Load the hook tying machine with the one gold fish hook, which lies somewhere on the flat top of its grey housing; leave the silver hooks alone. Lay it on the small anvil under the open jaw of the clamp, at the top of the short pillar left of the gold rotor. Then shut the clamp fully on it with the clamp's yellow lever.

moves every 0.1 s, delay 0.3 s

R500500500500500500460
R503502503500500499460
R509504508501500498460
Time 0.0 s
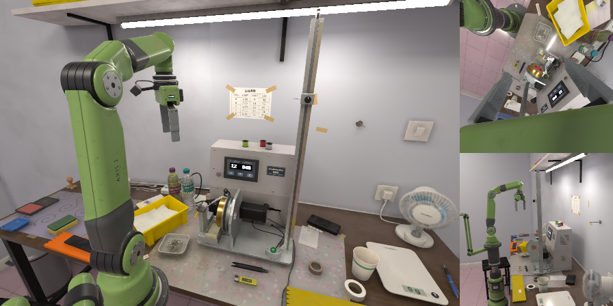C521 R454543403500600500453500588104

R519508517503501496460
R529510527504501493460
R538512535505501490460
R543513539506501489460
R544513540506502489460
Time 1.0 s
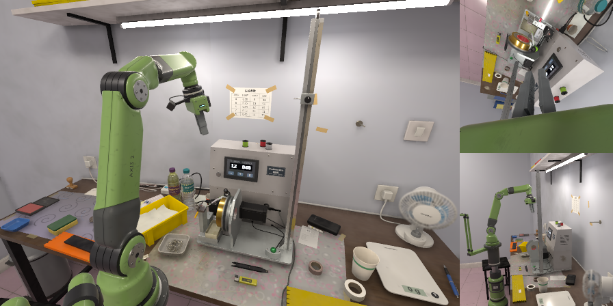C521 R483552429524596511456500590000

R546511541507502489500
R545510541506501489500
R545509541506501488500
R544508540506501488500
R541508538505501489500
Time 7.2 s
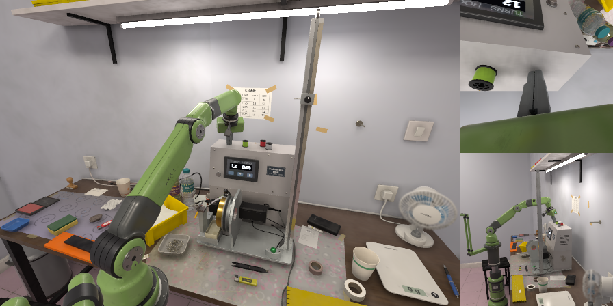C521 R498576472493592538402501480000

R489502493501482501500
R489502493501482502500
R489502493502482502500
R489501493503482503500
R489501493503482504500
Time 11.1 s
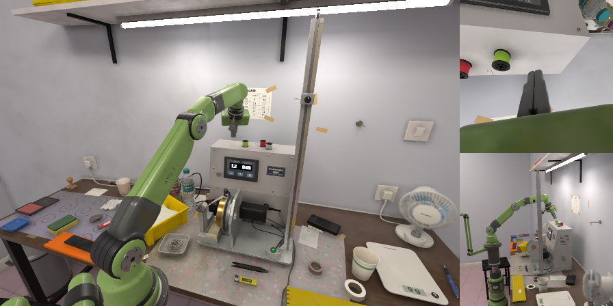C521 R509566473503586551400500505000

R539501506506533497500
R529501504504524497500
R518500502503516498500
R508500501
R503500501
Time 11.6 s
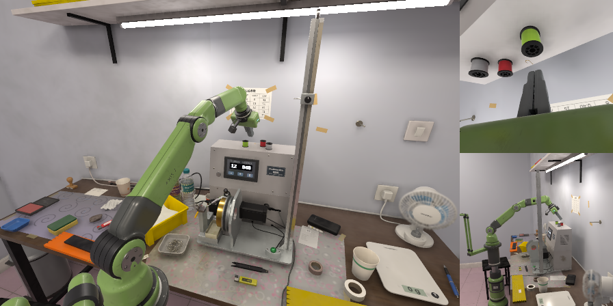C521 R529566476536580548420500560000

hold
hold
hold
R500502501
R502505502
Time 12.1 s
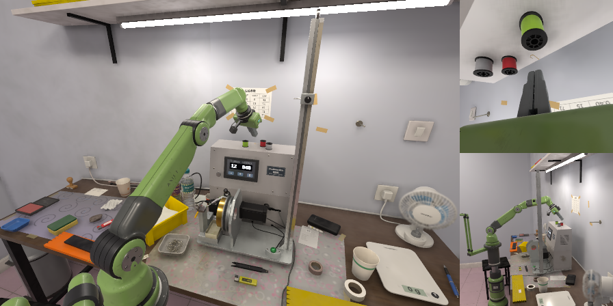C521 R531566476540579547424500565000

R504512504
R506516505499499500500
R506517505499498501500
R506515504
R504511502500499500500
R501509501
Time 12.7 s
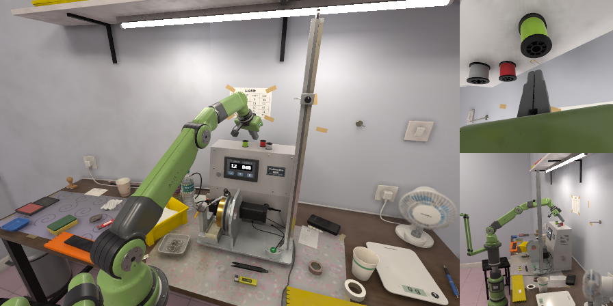C521 R533572478539579547423500564000

R500505500
R500505500
hold
hold
R498505501
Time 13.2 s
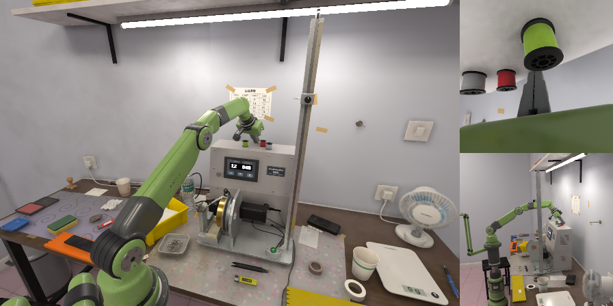C521 R534575479539579548423500563000

R495505501
R491505502499500501500
R489505503
R487505503498500502500
R487505503
R488505502498500502500
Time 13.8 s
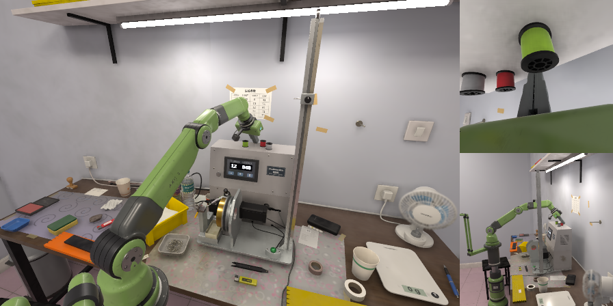C521 R533575479539579547423500563000

R490505501
R494505501
hold
hold
R495505501499500502500
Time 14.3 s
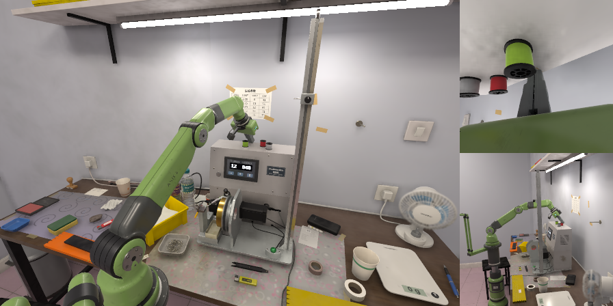C521 R528575480538580546423501564000

R492505501498499502500
R489505502498496502500
R488505502498493502500
R486505502498489502500
R486504501497487502500
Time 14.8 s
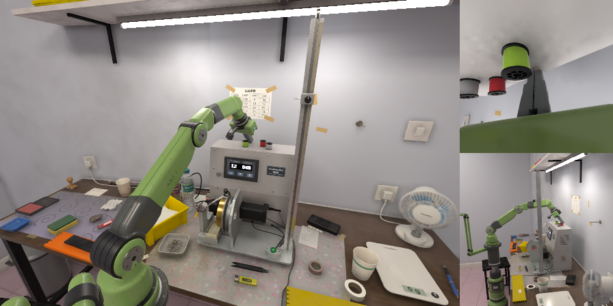C521 R526575480537581545422500563000

R487505501497486502500
R487505500497486502500
R487504499497485502500
R487504499497485502500
R487504499497485502500
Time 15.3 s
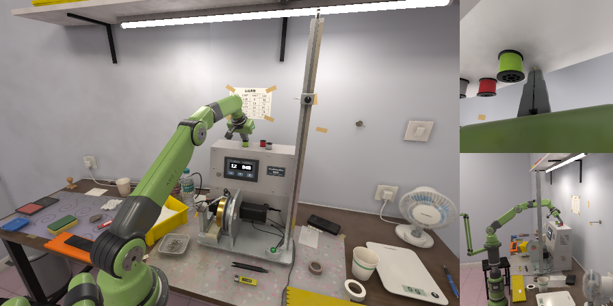C521 R520575481526583549411501546000

R487504498498486501500
R488504497498486501500
R488504496497485501500
R488504495497485501500
R488504495498485501500
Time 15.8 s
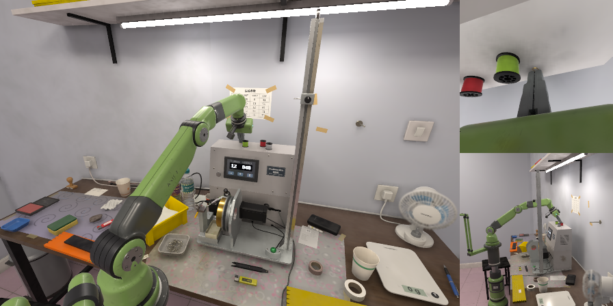C521 R514575480513585551403501523000

R488504494498486501500
R489504494498485501500
R489504493498485500500
R490504493498485500500
R490504492498486500500
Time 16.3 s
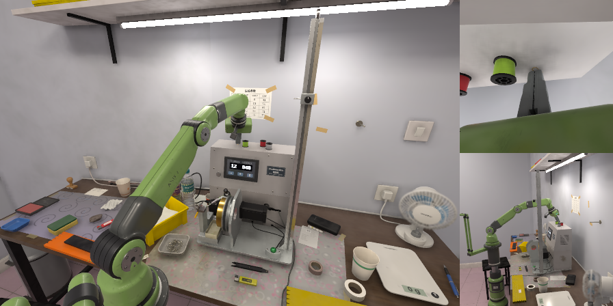C521 R509575478500587550400501498000

R491504492498486501500
R491504492498486501500
R492504493499487501500
R494504494499490500500
R495504495499492500500
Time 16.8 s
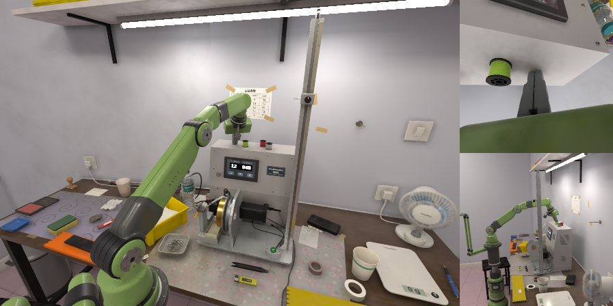C521 R505576474488588546404501474000

hold
R498503498
hold
hold
hold
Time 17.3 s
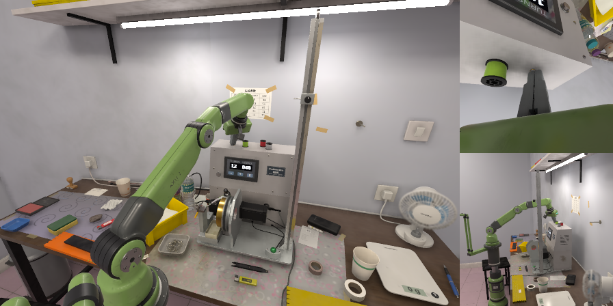C521 R503576472482588544408501461000

R499501500
R500498500
R500496501500506501500
R502493501500513500500
R503494502498524500500
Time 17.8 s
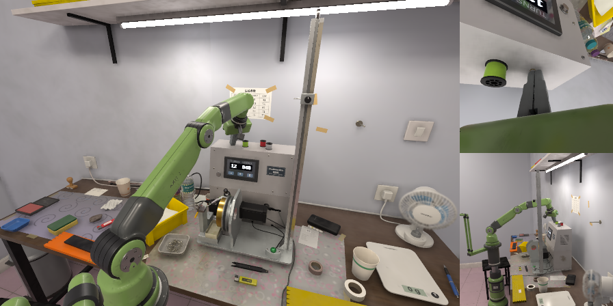C521 R502575472482588543408500461000

R506495503495533499500
R507497504493539499500
R507496503494537500500
R504498501497525500500
hold
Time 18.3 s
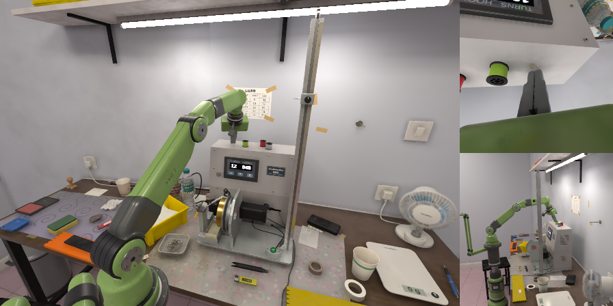C521 R505573473502591542400500504000

R500500500500502500500
hold
hold
hold
hold
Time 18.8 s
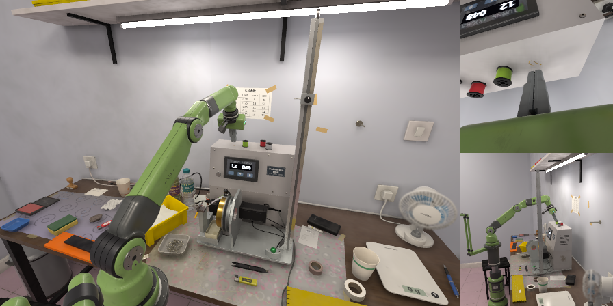C521 R506572473510592538403500526000

R501501499499504500500
R502503499498509501500
R502506498497516501500
R502508497497519501500
R501508498498515501500
R501507499499508501500
R500506500
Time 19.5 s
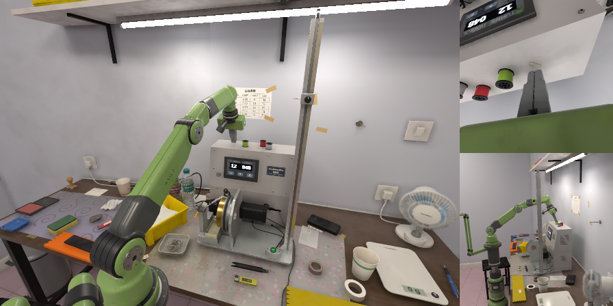C521 R506574473515593533409500540000

R500505500
hold
hold
R498504499499498500500
R497504499499495500500
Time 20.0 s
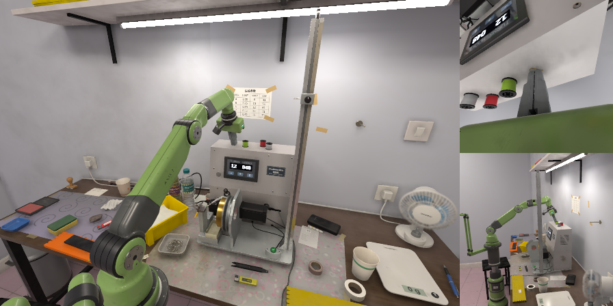C521 R507576472518593531413500550000

R495504499499491501500
R493504499498488501500
R492504498498485501500
R491504498498483501500
R491504498498482501500
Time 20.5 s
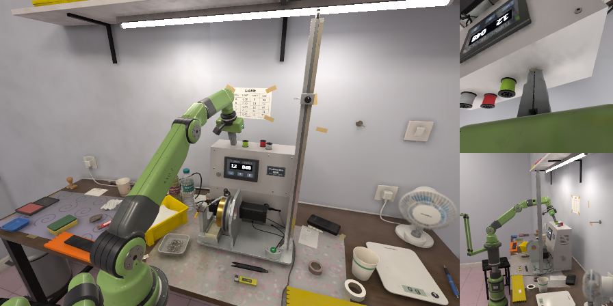C521 R506576472515594532410500543000

R491504498498481501500
R491505498499481501500
R491504498500481501500
R490504497499482500500
R491504497499482500500
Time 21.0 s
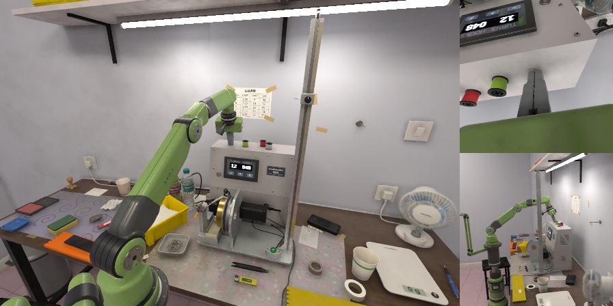C521 R501576471505594532401500514000

R490504497499482500500
R491504497500482501500
R491506498500482501500
R491504498500481501500
R490504498501481501500
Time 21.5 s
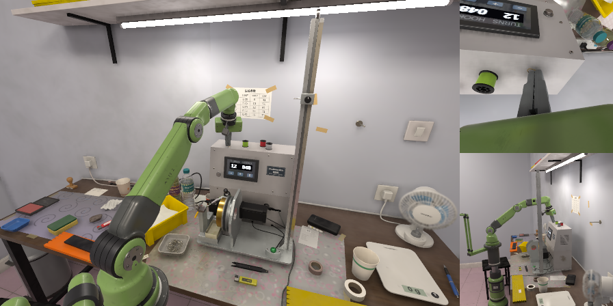C521 R497576469496595532401501484000

R490503497502482502500
R490503497503482503500
R491503497503482503500
R491502497504482504500
R490502497505483505500
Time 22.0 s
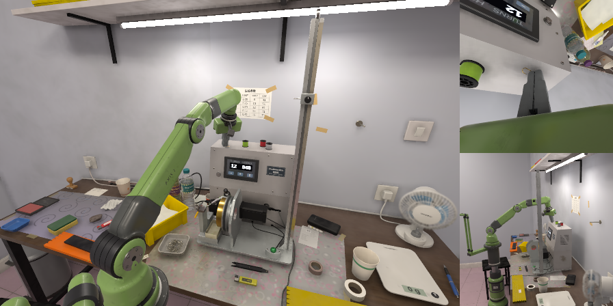C521 R493576468484594532411501454000

R491502497506484507500
R490501496507484508500
R490501496506485508500
R491501496505486507500
R492502497503488506500
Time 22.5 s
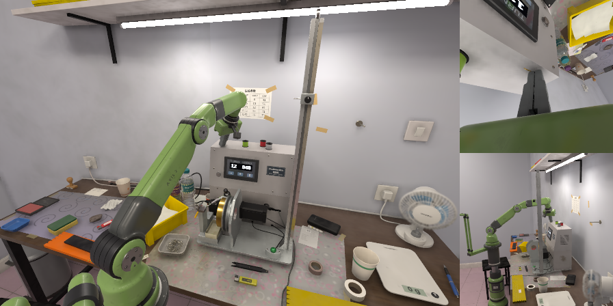C521 R490576467468589534428501431000

R494502498502490504500
R495502499501494503500
hold
hold
R498501500
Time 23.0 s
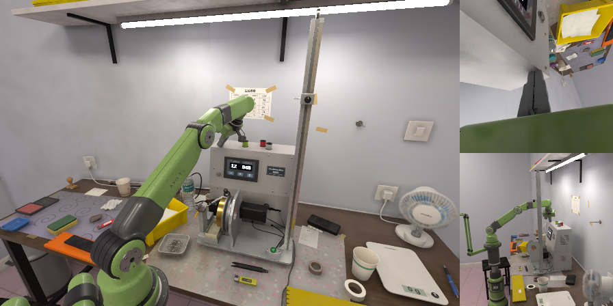C521 R487575465454583532443501418000

R498499500
R498496501502500504500
R500495501504501506500
R502495501499506499500
R502496501492514490500
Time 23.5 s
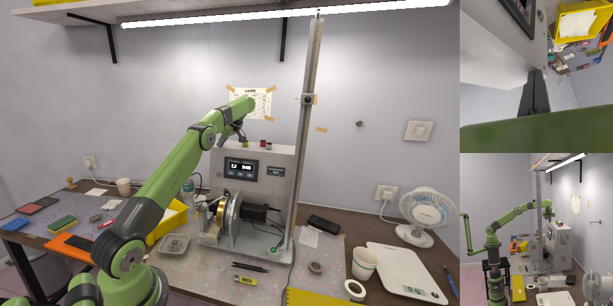C521 R486575465453582532444500417000

R504498502486527485500
R506501502483539485500
R507501502484547488500
R507500502486549493500
R508499501490549497500
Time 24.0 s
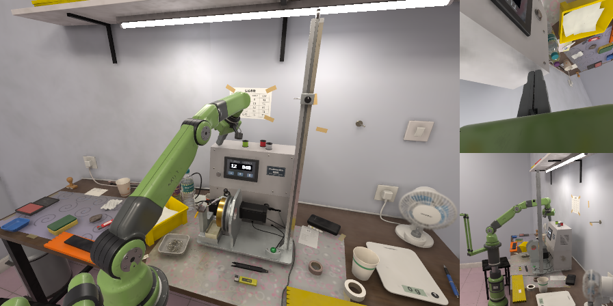C521 R487574466470590533424499435000

R508500501494549499500
R507499499497549500500
R506499498499549500500
R506498498501550499500
R505498498503548498500
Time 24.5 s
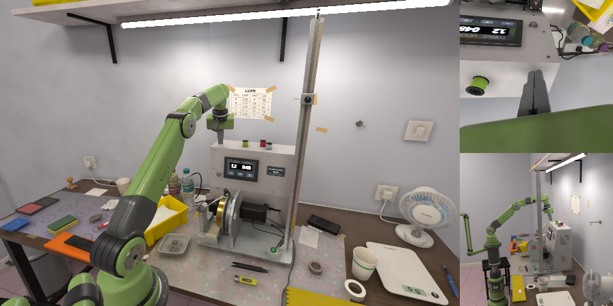C521 R491574467503597525401500513000

R505498497504546497500
R504498496504543496500
R503498497503532496500
R502499498502521497500
R501500499501511498500
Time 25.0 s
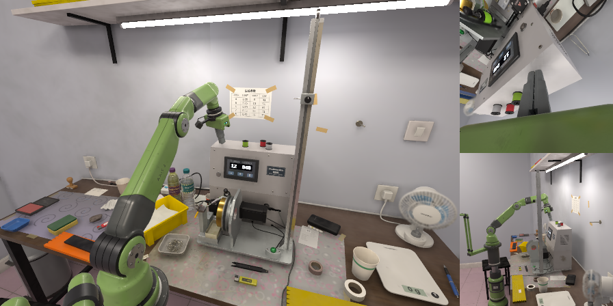C521 R494573465524596516444500583000

R500500499
hold
hold
hold
hold
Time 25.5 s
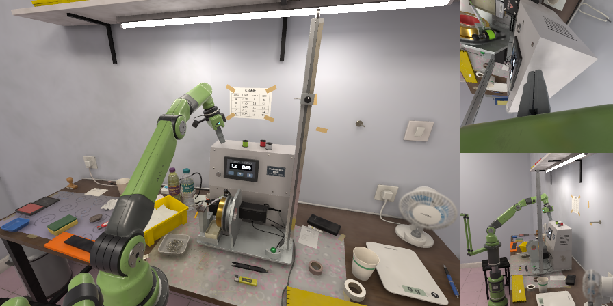C521 R494572464532594511468500595000

hold
R499500498499498502500
R498500495498496504500
R497500490497492507500
R495500486496489510500
R495500484495487511500
R494501484494488511500
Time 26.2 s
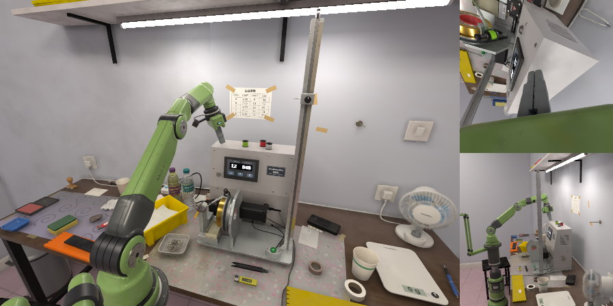C521 R494572463526596511462500592000

R496501487495491509500
R497501492496494506500
R499500496
hold
hold
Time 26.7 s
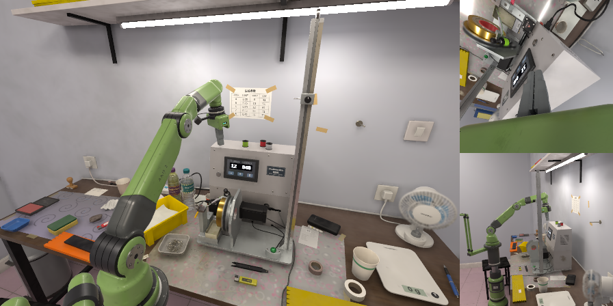C521 R491572456509599506446500584000

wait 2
R499503497500502500500
R498506492499505501500
R496510484498509503500
R495514478498513504500
R493518474498516504500
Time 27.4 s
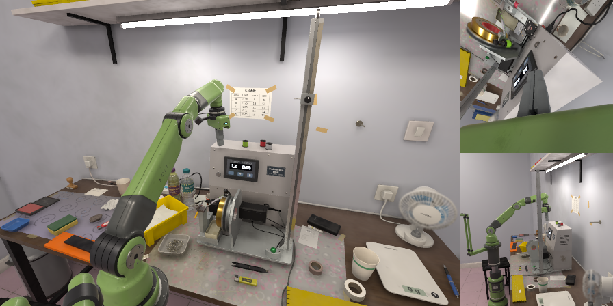C521 R491573454508600505448500585000

R493521474498517504500
R495525478499517504500
R497529483499515503500
R498533489499514502500
R499536494500513501500
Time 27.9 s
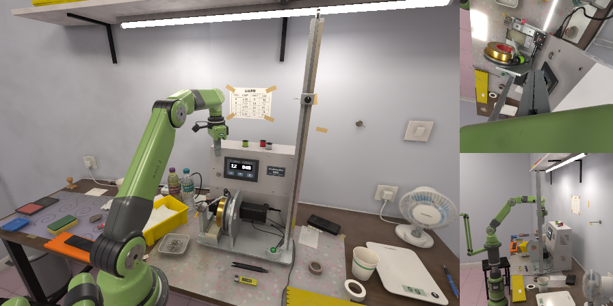C521 R488583443501600500472500596000

R501537496500513500500
R501538496500513500500
R501538496500513500500
R500537497500512500500
R500534497500511500500
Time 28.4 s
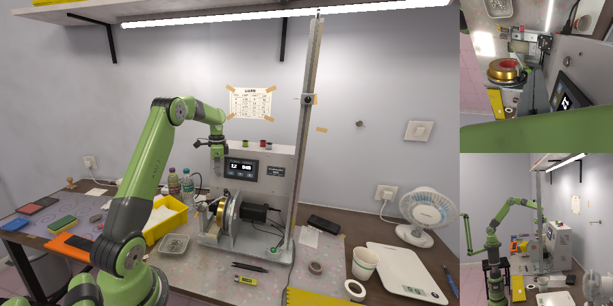C521 R487601439500600500496500600000

R500528497500509500500
R500519498500507499500
R500512499500504500500
R500506500
hold
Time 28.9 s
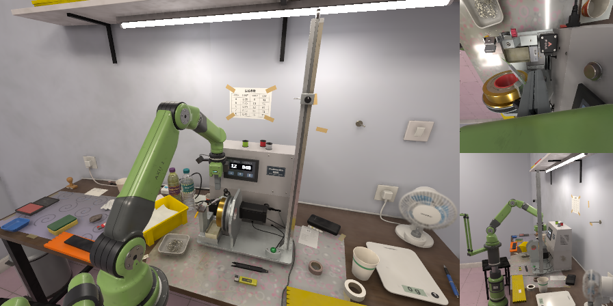C521 R488617437500600499514501599000

hold
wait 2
R501496500500501500500
R502491500
R505483500501502501500
R508477499501503502500
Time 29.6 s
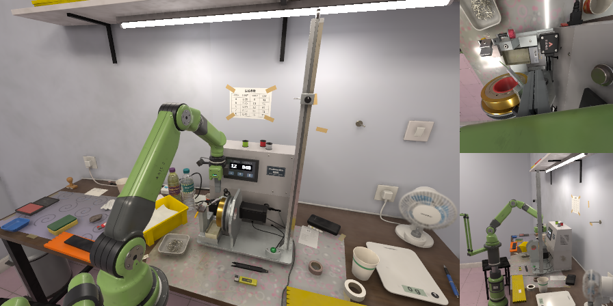C521 R488618437499600500515501599000

R512477498501504503500
R516482496500505504500
R521490493500505505500
R526496491501505505500
R527501490502504505500
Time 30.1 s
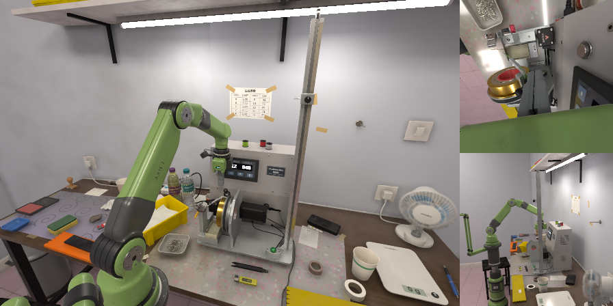C521 R492608436496600501521500598000

R524503491501504505500
R518503493501503504500
R511502496500502502500
hold
R502500500
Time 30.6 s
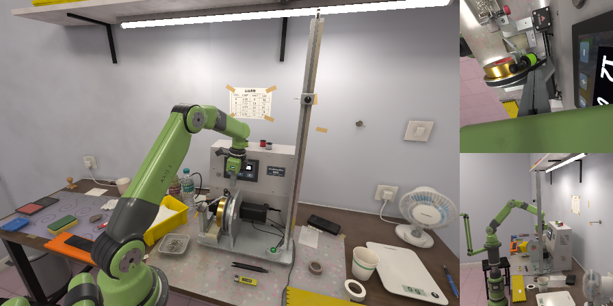C521 R504608432487599504528500596000

hold
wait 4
R501496495500495500536
R502492488500488499500
R503487477500477498500
R505484468500468497500
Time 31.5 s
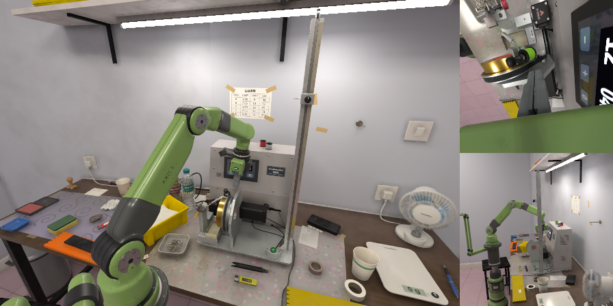C521 R505608431487599503528500596000

R507487461500462498500
R508494457500460499500
R509503456499458500500
R509509455499457501500
R510513455498457502500
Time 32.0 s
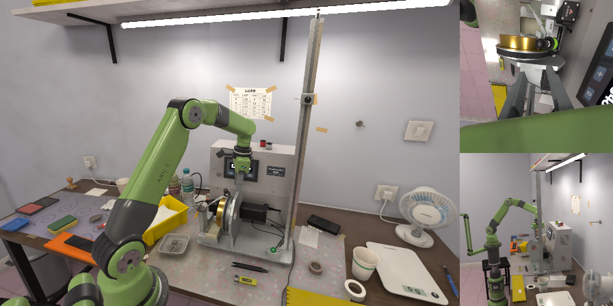C521 R508602417490599498480500598036

R511514454497457502500
R511514456497457501500
R511514457497458501500
R512515459497458501500
R511516464496459501500
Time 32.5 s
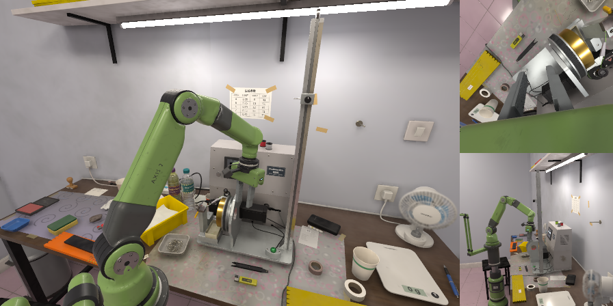C521 R512607394492599489419500558036

R510518470495460500500
R509520477493462499500
R507524484492464498500
R505526491491466497500
R505528494491468495500
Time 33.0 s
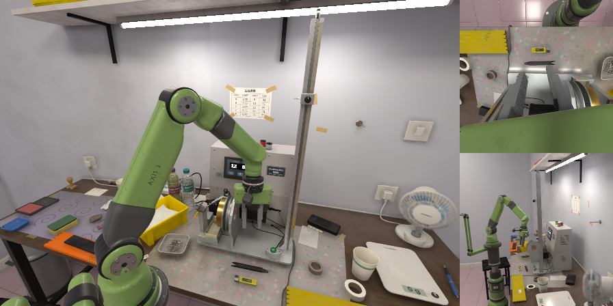C521 R518616376502598481401500490036

R505529496491468494500
R505528497491468493500
R504527498492469492500
R502525500494472492500
R501523502495475491500
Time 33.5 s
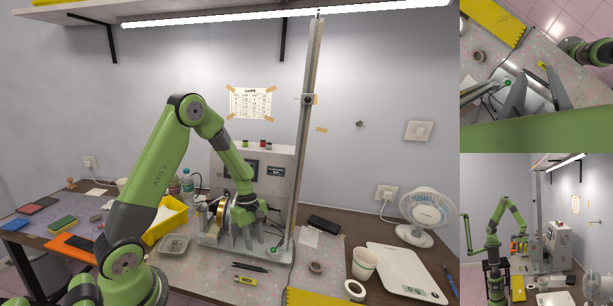C521 R521629371523593472423500436036

R501522504495478490500
R500522506495478489500
R499520508495480488500
R499518509497482488500
R499514508499486490500
